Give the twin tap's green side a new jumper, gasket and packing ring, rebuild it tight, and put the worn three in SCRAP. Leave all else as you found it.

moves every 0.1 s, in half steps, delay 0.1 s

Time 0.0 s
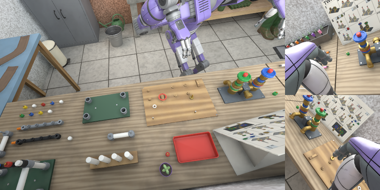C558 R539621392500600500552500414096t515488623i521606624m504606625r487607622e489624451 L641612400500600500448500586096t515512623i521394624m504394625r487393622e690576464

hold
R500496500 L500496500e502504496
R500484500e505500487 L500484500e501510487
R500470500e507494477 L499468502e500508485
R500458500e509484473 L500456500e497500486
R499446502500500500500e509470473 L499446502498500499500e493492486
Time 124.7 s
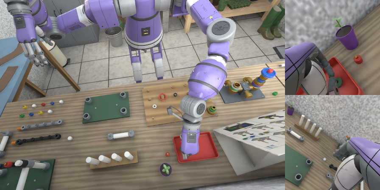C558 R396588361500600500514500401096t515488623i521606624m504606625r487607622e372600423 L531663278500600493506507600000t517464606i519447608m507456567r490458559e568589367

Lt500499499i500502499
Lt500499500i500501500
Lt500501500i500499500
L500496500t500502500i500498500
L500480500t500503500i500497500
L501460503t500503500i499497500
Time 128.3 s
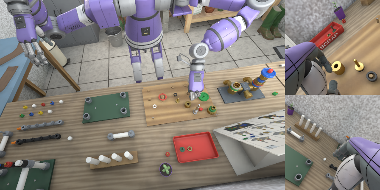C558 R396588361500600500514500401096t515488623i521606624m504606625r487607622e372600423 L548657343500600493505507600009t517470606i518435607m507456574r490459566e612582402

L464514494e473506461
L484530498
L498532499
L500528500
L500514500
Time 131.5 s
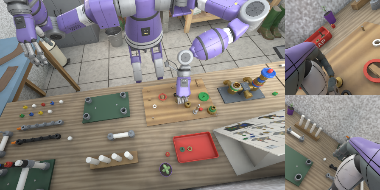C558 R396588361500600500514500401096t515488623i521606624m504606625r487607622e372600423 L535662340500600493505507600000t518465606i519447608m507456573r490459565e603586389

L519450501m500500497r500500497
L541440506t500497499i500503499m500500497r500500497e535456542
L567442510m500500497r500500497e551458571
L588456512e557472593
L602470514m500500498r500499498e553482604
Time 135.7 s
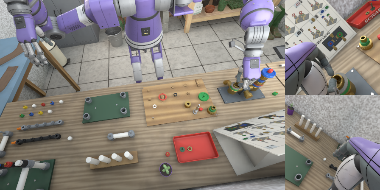C558 R396588361500600500514500401096t515488623i521606624m504606625r487607622e372600423 L606646348500600493505507600001t517467606i519444608m507456566r490458559e622582447

L499488502502500501500t498514502i498482499m500500506r500501505
L500500504504500500500t498514505i498485501r500500504
L500506504504500500500t499508502m499500503
L500512504504500500500t500503500r500500502
L500528504504500500500
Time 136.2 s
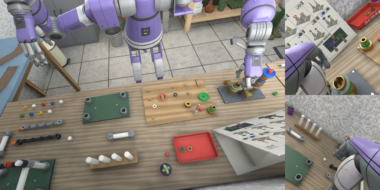C558 R396588361500600500514500401096t515488623i521606624m504606625r487607622e372600423 L606643349500600495505505600032t515486610i516421609m506456573r490459565e621582448

L501542503
L500540500
L500532500
L500518500
hold
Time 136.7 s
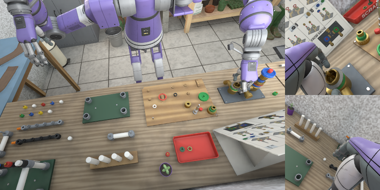C558 R396588361500600500514500401096t515488623i521606624m504606625r487607622e372600423 L606652350500600497505503600033t516486609i516420609m506456574r490460566e622582445

hold
hold
Lt501495498i501506499
Lt501489498i501511499
Lt501489498i501511499
Lt499501500i500499499r500500499
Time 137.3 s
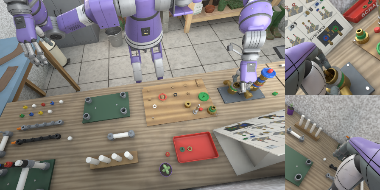C558 R396588361500600500514500401096t515488623i521606624m504606625r487607622e372600423 L606652349500600497505503600024t516481608i516425609m506456574r490460566e622582445

Lt500498500i501503498m500500497r500500497
Lt500493499i501507497
Lm501500497r500500497
L500500500t501490496i501511496m501500497r500500497
L500498500504500500500m500500497
L500498500506500500500i501510497m500500497r500500497
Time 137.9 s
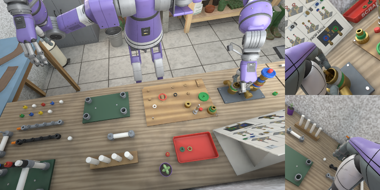C558 R396588361500600500514500401096t515488623i521606624m504606625r487607622e372600423 L606652349500600497505503600023t516480607i516426607m507456570r490460562e622582445

L500496500506500500500t501495499i501506499m500500497
L500496500509500499500t501498500i500503500r500499498
L500494500512500498500
L501492498513498499500t501498499m500500501r500499501
L501492498513498499500t501496499i501505499m500500502r500500502
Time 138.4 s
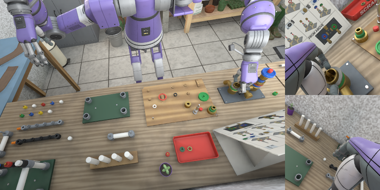C558 R396588361500600500514500401096t515488623i521606624m504606625r487607622e372600423 L606652350500600504505496600023t516479607i516426608m507456566r490459558e622582442

L501492498513500499500
L501492498513500499500i501505498m500500502
L499494497513500499500r500500501
L499494497513500499500e501488477
L499494497513500499500
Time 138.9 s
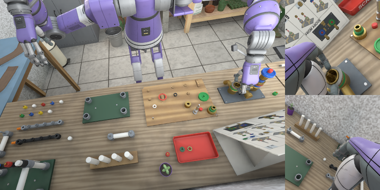C558 R396588361500600500514500401096t515488623i521606624m504606625r487607622e372600423 L606651350501599516504484599022t517479607i517426608m506456569r490459561e622580437

L499492497515500500500
L499494497515500500500t500495498i501506498m500500499
L499494497515500500500t500494498i501507498r500500499
L501496498513500499500
L499496497513500499500t500493497i501509497m500500498r500500498
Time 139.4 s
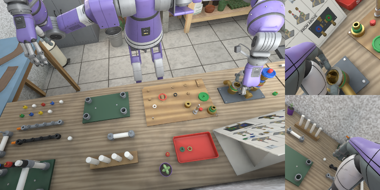C558 R396588361500600500514500401096t515488623i521606624m504606625r487607622e372600423 L606650350501596528504471596022t517479607i517426608m506456568r490459561e621578430

L499496497513500499500e495484470
L499498497515500500500t500491497i501510496m500499498r500499498
L502498496515500500500
L501500498515500500500t501490498i502511496m500499498r500499498
L499498497513500499500
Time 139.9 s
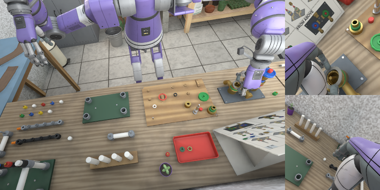C558 R396588361500600500514500401096t515488623i521606624m504606625r487607622e372600423 L606649349502592540504460591023t517479607i516427608m506455566r490458558e620575423

L501496498512500498500t501489497m500500498
L500494500
L500494500
hold
hold
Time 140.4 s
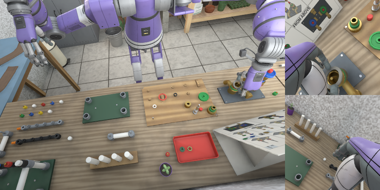C558 R396588361500600500514500401096t515488623i521606624m504606625r487607622e372600423 L606648349502588547504453588023t517479607i517427608m507455563r490457557e618574419

hold
L500484500m500500499r500499499
L500464500
L498448499
L498438499
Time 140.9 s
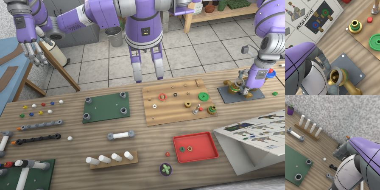C558 R396588361500600500514500401096t515488623i521606624m504606625r487607622e372600423 L606643349502588547504453588023t517479607i517427608m507455563r490456556e619573419

L491422490497496501500
L483414478496492500500
L463430453491484501500e485466468
L444452430486476498500
L433478416483472500500
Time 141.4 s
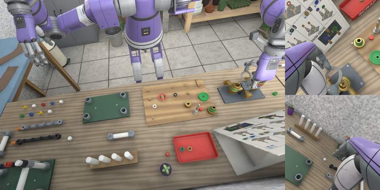C558 R396588361500600500514500401096t515488623i521606624m504606625r487607622e372600423 L601625343498590543497457590023t517479607i517427608m507455562r490456556e618568418

L430496411481470499500
L430506411482470497500
L430506413481470494500e456482428
L428508412481470494500e449484425
L427506410481468494500e440486424
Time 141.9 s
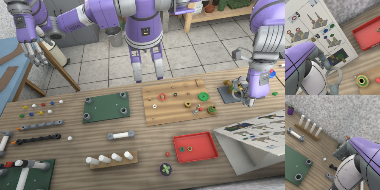C558 R396588361500600500514500401096t515488623i521606624m504606625r487607622e372600423 L583624320492596527471472592023t517479607i517427608m507455562r490456556e609563401

L426506411481468492500e432492423
L426506411480468492500e422494421
L430506413482470491500e413498423
L430508413482470491500e403504426
L432526418485472489500
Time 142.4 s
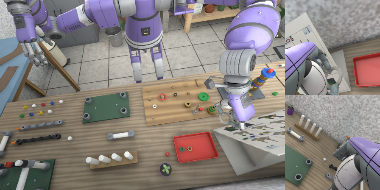C558 R396588361500600500514500401096t515488623i521606624m504606625r487607622e372600423 L566625298493599511448487584023t517479607i517427608m507455562r490456556e590560381

L438546425487474490500
L455568445490480492500
L474584468493488495500
L491584485
L500572496e483536493
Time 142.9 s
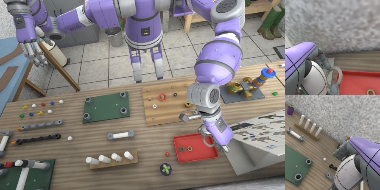C558 R396588361500600500514500401096t515488623i521606624m504606625r487607622e372600423 L552641281499600501432499573023t517479607i517427608m507455562r490456556e567571366

L502568501498500499500i502512495e491536496
L500564500e494546498
L500568500e494552500
L500566500
L502558501
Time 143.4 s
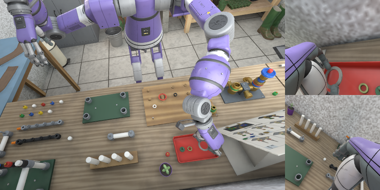C558 R396588361500600500514500401096t515488623i521606624m504606625r487607622e372600423 L552658281500600500432500573023t517479607i517427608m507455562r490456556e564583365

L500552500
L500538500
L500530500
L502516501
hold
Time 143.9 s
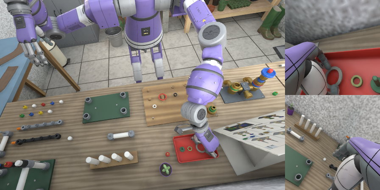C558 R396588361500600500514500401096t515488623i521606624m504606625r487607622e372600423 L552669281500600500432500573023t517479607i517427608m507455562r490456556e561591365

hold
L500500500
Lt500492498i501509497
Lt500497499i500503499
Lt500501500i500499500
Lt500502500
L500496500t499502500i500498500
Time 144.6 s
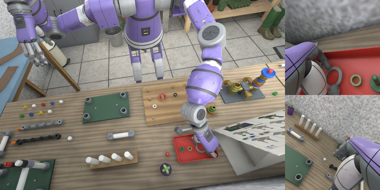C558 R396588361500600500514500401096t515488623i521606624m504606625r487607622e372600423 L552669281500600500432500573024t517480607i516426608m507455562r490456556e561592365

L500484500t500503500i500497500m500500501r500501501
L500468500t499507504i499493504m500501506r500502505
L500454500t499506504r500503506
L500446500m500500506r500502506
L500454500m500500506r500501505
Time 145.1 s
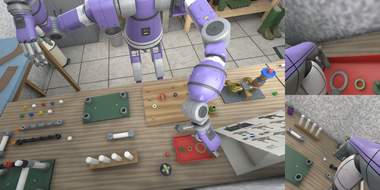C558 R396588361500600500514500401096t515488623i521606624m504606625r487607622e372600423 L552662281500600500432500573034t516487610i515419612m507456568r490459561e563588365

L500464500
L500478500m500500503r500500502e501480498
hold
Lr500500501
Lm500500501
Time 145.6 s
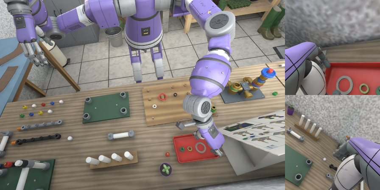C558 R396588361500600500514500401096t515488623i521606624m504606625r487607622e372600423 L552656281500600500432500573035t516488611i515419612m507456574r490460566e565582365

hold
Lt500502503i500497504m499500504
Lt501508510i502489511m499496522
Lt501516512i505481512m498474543
Lt501520508i505484507m500448544
Lt499515502i506490500m499445525
Lt500507500i504496499m502466505
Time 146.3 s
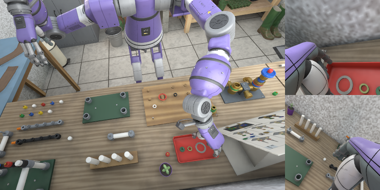C558 R396588361500600500514500401096t515488623i521606624m504606625r487607622e372600423 L552656281500600500432500573074t517504623i519398625m504431619r490460566e565582365

Lt499503499m502484499
hold
Lt499501500
hold
hold
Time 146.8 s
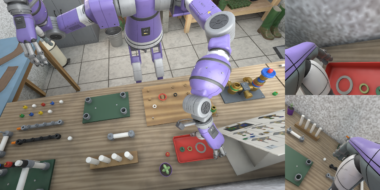C558 R396588361500600500514500401096t515488623i521606624m504606625r487607622e372600423 L552656281500600500432500573096t515512623i523394624m507394625r490460566e565582365

hold
L499478502500502500500t500496501i500508501m500505500
L496456509500506500500t500490501i500514501m500511500
L483436530500524500500t500489501i500514501m500513500
L469436554500546500500t500487500i500512500m500513500
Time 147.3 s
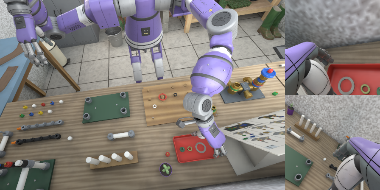C558 R396588361500600500514500401096t515488623i521606624m504606625r487607622e372600423 L552651282500600500433500574091t515507624i523403625m507399625r490460566e567579366

L457454580500566500500t500488500i500511500m500512500e588440544
L448482595500580500500t500488500i500504500m500511500e587460551
L442502604503586499500t500494500i500504500m500505500e578478551
L442506604502588501500t500501500i501500500m499500500e568488550
L442508606502588501500t500496500i500504500m500502500r500500499e557492545
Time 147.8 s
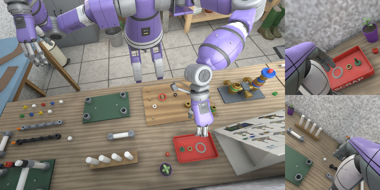C558 R396588361501600500514500401096t515488623i521606624m504606625r487607622e372600423 L541642301501600499483501599057t515489624i523417625m507417625r490460566e587568376

L442510606502588501500t500499500i500501500m500502500r499500500e543494537
L440508605502588501500t500495500i500503500m500503500r500500499e531488530
L442508606502588501500t500499500i500499500m500501500r500500501e521480524
L443512602502586501500i500499500e515498515
L443522602502586501500t500501500i500499500e504512502
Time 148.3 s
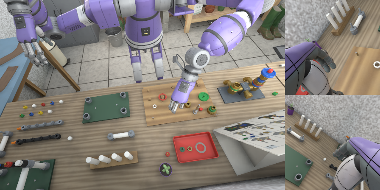C558 R396588361500600500514500401096t515488623i521606624m504606625r487607622e372600423 L526644328500600499556500583052t515487624i524420625m506419625r490460566e597565385

L452550586502572501500e497530490
L462572567502558501500e490552481
L476574538502534501500e493560484
L490568520502514501500e491548485
L496544505e491526490
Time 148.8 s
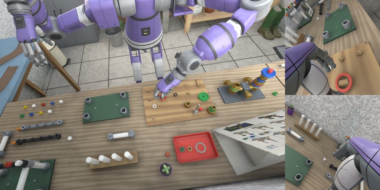C558 R396588361500600500514500401096t515488623i521606624m504606625r487607622e372600423 L515657347500600500592500540053t515487624i524419625m506419625r490460567e597574384

L499532502e494518493
L500516500500500500500e500514500
Le500506500
hold
hold
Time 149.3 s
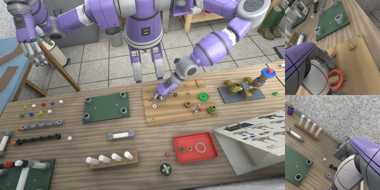C558 R396588361500600500514500401096t515488623i521606624m504606625r487607622e372600423 L515664347500600500592500538053t515487624i524419625m506419625r490460567e596578382

Lt500497500i500503500m500503500
Lt500492500i500508500m500508500
Lt500495500i500505500m500505500
Lt500496500i500505500m500505500
Lt500501500i500501500m500501500
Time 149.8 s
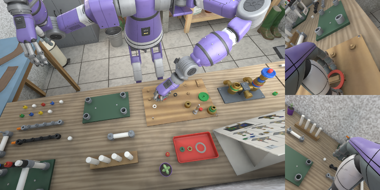C558 R396588361500600500514500401096t515488623i521606624m504606625r487607622e372600423 L515664347500600500592500538042t515482625i524425626m506426625r490460567e596578382

Lt500496500i500502500m500502500r500500498
L500498500m500501500r500500497
L503480499t500494499i500502499m500502499r500500497
L507460499500498500500i500503499m500503499r500500497
L524436499500492500500
L546424504502484501500r500499498
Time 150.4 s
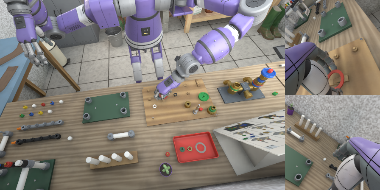C558 R396588361500600500514500401096t515488623i521606624m504606625r487607622e372600423 L516658347500600500592500540040t515481624i524426625m506426625r490460563e597576383

L570432503502474501500
L588448501500468500500e560476581
L599462501500464500500e562496592
L602466503500464500500e558512597
L602470503501464498500
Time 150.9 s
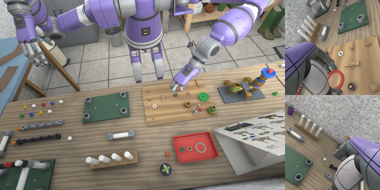C558 R396588361501600500514500401096t515488623i521606624m504606625r487607622e372600423 L536644348499600500579501562040t515481624i524426625m506426625r490459561e611569401

L602472503503462499500
L601468500500462500500
L605470502500462500500
L602470503501464498500
L603470501501464498500
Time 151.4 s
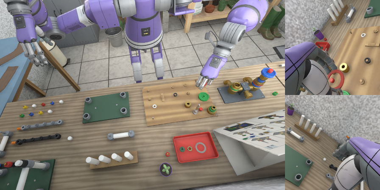C558 R396588361500600500514500401096t515488623i521606624m504606625r487607622e372600423 L563636349499600500554501584040t515481624i524426625m506426625r490459561e620574425

L601470500501462498500
L601470500500462500500
L605470502500462500500
L602476503500464500500
L601500502501464498500
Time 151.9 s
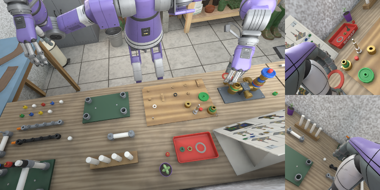C558 R396588361500600500514500401096t515488623i521606624m504606625r487607622e372600423 L586629349499600500527500596040t515481624i524426625m506426625r490459561e622579441

L586530501501468498500
L558558500501478498500
L530572499
L509564499
L502548501
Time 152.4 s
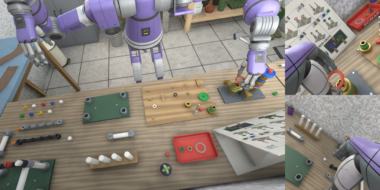C558 R396588361500600500514500401096t515488623i521606624m504606625r487607622e372600423 L605639350500600500505500600040t515481624i524426625m506426625r490459561e622582446

L497524501
hold
Lt501495499i499503500
L500500500500498500500
hold
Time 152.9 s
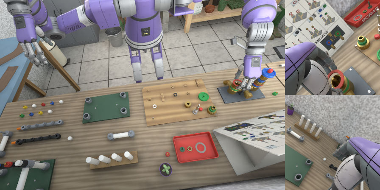C558 R396588361500600500514500401096t515488623i521606624m504606625r487607622e372600423 L605644350500600500505500600040t515481624i524426625m506426625r490459561e622582446

hold
L501504498
L501508498
L501512498
L501512498
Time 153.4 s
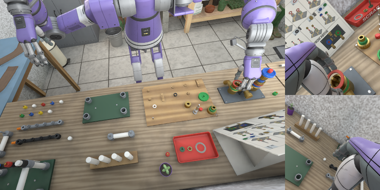C558 R396588361500600500514500401096t515488623i521606624m504606625r487607622e372600423 L605645349500600500504500600040t516481624i524426625m506426625r490459561e622582445

L500508500
hold
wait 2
Lt500498500i500501500m500502500
Lt500501500i500501500m500501500
Li500499500m500499500
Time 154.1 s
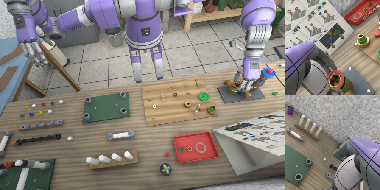C558 R396588361500600500514500401096t515488623i521606624m504606625r487607622e372600423 L605646349500600500504500600040t515482624i524426625m506426625r490459561e622582445

L501498498t500501500i500498500m500498500
L501488498t500502500i500497500m500497500
L500480500t500503500i500497500m500497500
L499484502t500503500i500496500m500495500r500500502
Lr500501503
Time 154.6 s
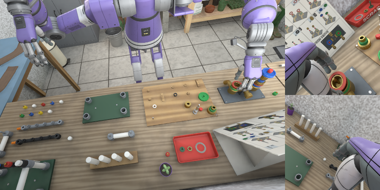C558 R396588361500600500514500401096t515488623i521606624m504606625r487607622e372600423 L605643349500600500504500600048t515485624i524422625m506422625r490459561e622582445

Lt500502500r500501504
Li500499500
Lt500496500i500503500m500503500r500500502
Lt500490500i500509500m500509500
Lt500498500i500501500m500502500
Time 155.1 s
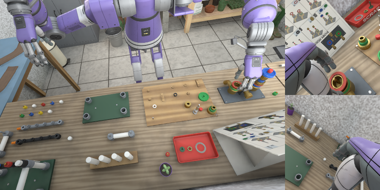C558 R396588361500600500514500401096t515488623i521606624m504606625r487607622e372600423 L605643349500600500504500600048t515485624i524422625m506421625r490460566e622582445

Lt500492499i500504499m500504499r500500499
Lt500499500i500503500m500502500r501500500
Lt500497500i500505500m500505500r500500501
Lt500497500i500504500m500504500r500500501
Lt500497500i500503500m500504500
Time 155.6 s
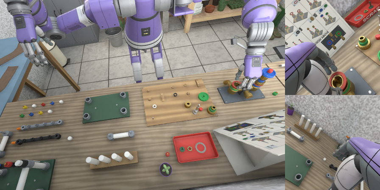C558 R396588361500600500514500401096t515488623i521606624m504606625r487607622e372600423 L605643349500600500504500600035t515478624i524429625m506428625r490460566e622582445

Lt500492499i499504499m500504499r500500499
Lt500500501i500501500m500501500
Lt500495499i500503499m500503499
L500506500t501487496i499507498m500507498r500500497
L500514500t500502501i500499501m500499501r500500501
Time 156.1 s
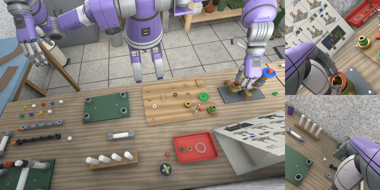C558 R396588361500600500514500401096t515488623i521606624m504606625r487607622e372600423 L605643349500600500504500600023t515472624i523434624m506433624r490460565e622582445

L499518502t499506502r500500501
L499520502t499509502
L500528504t499509502i501496501m500496501
L502532505t500510502i501497500
L502532505t500511502i500499500m500494502
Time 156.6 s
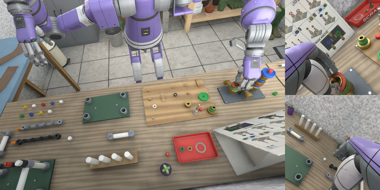C558 R395588361501600500514500401096t515488623i521606624m504606625r487607622e372600423 L605645349500600499504501600021t515469623i524431626m506434624r490460566e622582445

Lt500512502
Lt501514503m501493503
Lt501514503
L504530506t501518503i500498500m501488504
L503520508t501520502i500497499m501487503
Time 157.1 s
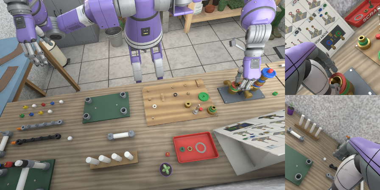C558 R395588361501600500514500401096t515488623i521606624m504606625r487607622e372600423 L605645349500600499504501600023t514470623i524431626m506434624r490460566e622582444

L503508508t502522502
L503494508t502523502i500499500m499501499
L501484509t501524502m499505499
L500484504t500509501
Lt499491500m500503499
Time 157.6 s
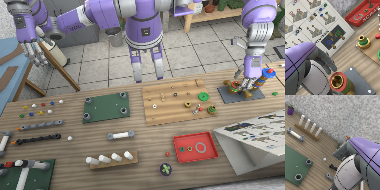C558 R396588361500600500514500401096t515488623i521606624m504606625r487607622e372600422 L605643350500600500504500600050t516492625i524428625m506426626r490460566e622582445

L501500498t499487499
Lt499489499
Lt500497499i500503500m500503500
Lt500495500
Lt500498500i500501500m500501500
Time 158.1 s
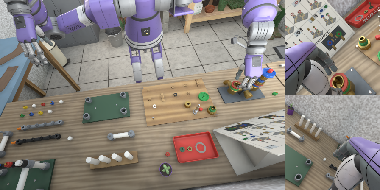C558 R396588361500600500514500401096t515488623i521606624m504606625r487607622e372600423 L605643350500600500504500600035t515480624i524430625m506429625r490460566e622582446

Lt501488498i499505499m500504499r500500499
Lt500499500i500501500m500501500r500500501
Lt500491498i500505499m500505499r500500499
L500502500t499503501i501498501m500499501r500500501
L500508500
